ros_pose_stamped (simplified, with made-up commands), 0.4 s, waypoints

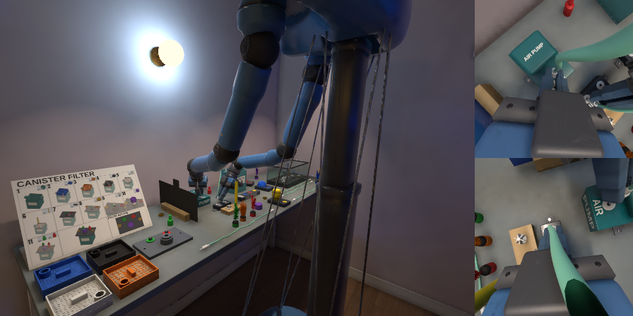R 507 -67 859, 6 61 -79, 100 -9 0, 11. L 616 -24 881, 37 -49 -79, -79 -61 0, 10. Base. Camera -331 806 1294, 63 -76 -17, -77 -64 3
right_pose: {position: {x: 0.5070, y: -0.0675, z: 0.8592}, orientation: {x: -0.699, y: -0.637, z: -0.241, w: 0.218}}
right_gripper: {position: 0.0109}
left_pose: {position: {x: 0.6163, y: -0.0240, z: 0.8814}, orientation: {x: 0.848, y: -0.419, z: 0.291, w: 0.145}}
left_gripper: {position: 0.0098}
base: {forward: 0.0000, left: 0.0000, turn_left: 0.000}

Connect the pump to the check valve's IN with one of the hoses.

right_pose: {position: {x: 0.5061, y: -0.0675, z: 0.8476}, orientation: {x: -0.700, y: -0.638, z: -0.237, w: 0.217}}
right_gripper: {position: 0.0000}
left_pose: {position: {x: 0.6155, y: -0.0247, z: 0.8701}, orientation: {x: 0.849, y: -0.421, z: 0.286, w: 0.140}}
left_gripper: {position: 0.0003}
base: {forward: 0.0000, left: 0.0001, turn_left: 0.000}
